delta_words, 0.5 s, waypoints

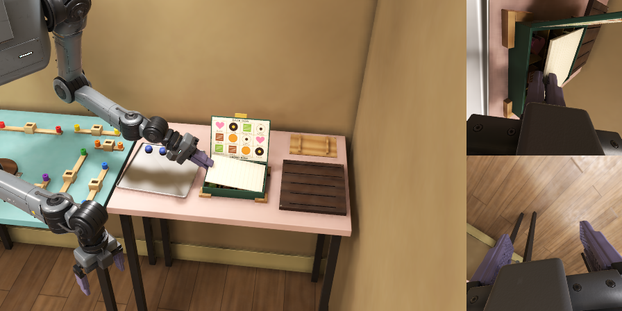R -331 1050 827, 0 100 0, -69 0 -72, 94. L -80 1070 1307, 81 58 -13, 57 -82 -8, 7. Base. Camera 1131, 0 62 78, 100 0 0

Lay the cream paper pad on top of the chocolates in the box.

R right 0 L left 1 down 5 tipaway 1 tipleft 3 open 1
